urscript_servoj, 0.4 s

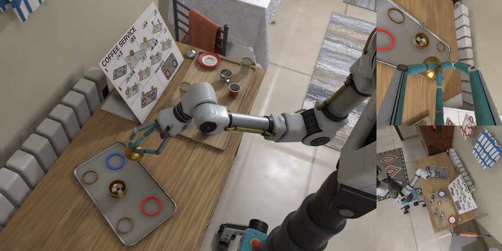R joints 5 6 -28 108 8 -65 59, 596 -13 153, 60 36 -71, 75 -56 35, 10, tips 0 -12 199, 10 5 199, -10 6 199. Torso joints 513. Base. Camera 263 473 1049, 18 -57 -80, -93 -37 5
servoj([0.0932, 0.1002, -0.4817, 1.8800, 0.1470, -1.1347, 1.0304])
rq_move(240)
set_thumb([0.000, -0.012, 0.199])
set_index([0.010, 0.005, 0.199])
set_middle([-0.010, 0.006, 0.199])
set_torso([0.513])
set_base([0.000, 0.000, 0.0000])

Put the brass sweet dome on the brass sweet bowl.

servoj([0.2096, 0.0199, -0.5887, 1.6338, 0.2048, -1.0209, 0.9505])
rq_move(255)
set_thumb([0.000, -0.002, 0.196])
set_index([0.000, -0.001, 0.195])
set_middle([0.002, -0.002, 0.194])
